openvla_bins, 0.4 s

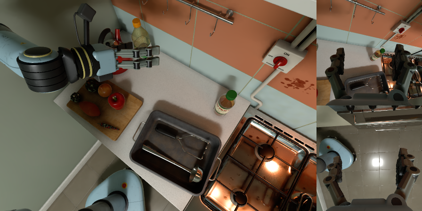R 123 667 511, 28 8 96, 78 56 -28, 104. L -38 -145 443, 75 -35 56, 66 43 -62, 94. Camera 846, -10 -35 -93

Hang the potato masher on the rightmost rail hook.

128 128 128 128 128 128 255 146 131 178 100 161 90 215
